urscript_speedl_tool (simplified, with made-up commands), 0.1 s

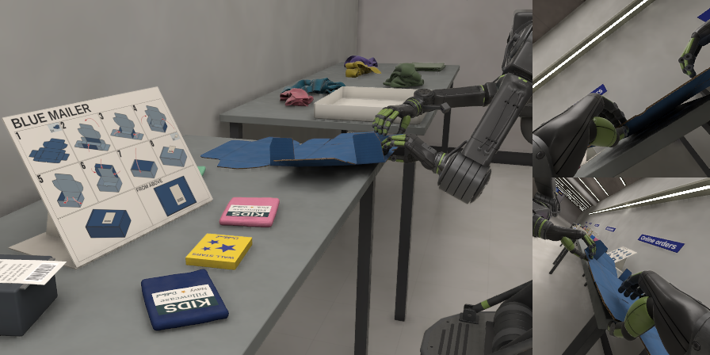R 380 424 1777, -46 78 -42, -58 -62 -53, 57, tips 15 11 124, 21 83 126, 4 83 125, -12 83 122, -28 86 109. L 330 424 1555, -80 40 44, 36 91 -19, 0, tips 17 -44 123, 21 -57 123, 5 -57 121, -12 -73 122, -28 -75 109. Base. Camera 466, 0 30 95, 100 1 0

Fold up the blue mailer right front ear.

right: speedl(in_tool([0.013, 0.056, -0.012, 0.00, 0.00, 0.00]), a=5)
right: rq_move(105)
right: set_thumb([0.000, 0.000, 0.000])
right: set_index([0.000, 0.000, 0.000])
right: set_middle([0.000, 0.000, 0.000])
right: set_ring([0.000, 0.000, 0.000])
right: set_little([0.000, 0.000, 0.000])
left: speedl(in_tool([0.003, 0.168, 0.059, 0.29, -0.02, 0.03]), a=5)
left: rq_move(255)
left: set_thumb([0.000, 0.000, 0.000])
left: set_index([0.000, 0.000, 0.000])
left: set_middle([0.000, 0.000, 0.000])
left: set_ring([0.000, 0.000, 0.000])
left: set_little([0.000, 0.000, 0.000])
set_base([0.000, 0.000, 0.00])
